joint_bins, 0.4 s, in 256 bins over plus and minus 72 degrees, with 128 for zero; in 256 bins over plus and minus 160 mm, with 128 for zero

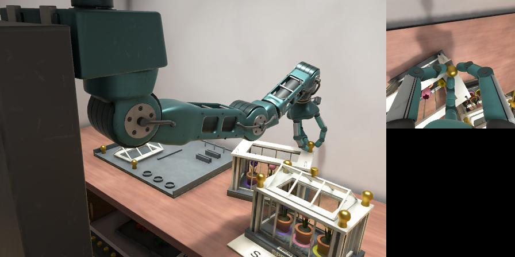R joints 12 71 46 19 -89 120, 720 -139 183, 9 -31 -95, -69 -71 17, 26, tips 0 -18 151, 20 11 153, -19 11 152. Torso joints 588. Base. Camera -274 -434 573, 74 58 -34, 62 -78 2

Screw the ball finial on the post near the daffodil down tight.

135 139 103 151 108 63 41 128 129 127 128 128 128 128 128 128 128 128 128 128
